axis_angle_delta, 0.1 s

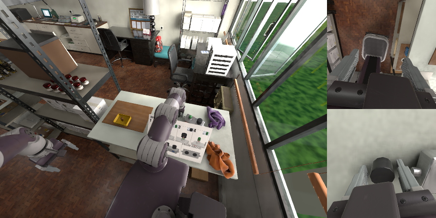R 54 -692 17, 0 1 -100, -100 1 0, 62. L 460 -34 313, 0 0 -100, 0 -100 0, 94. Base. Head -69 52. Camera -32 -74 874, 22 -58 -79, -93 -36 0

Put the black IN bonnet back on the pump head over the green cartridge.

right position: 0.0 0.1 0.1; rotation: 0.12 0.07 0.99 0.5; gripper: 2.2
left position: 0.0 0.0 0.0
base: 0.0 0.0 0.0
head: 0.1 -0.1
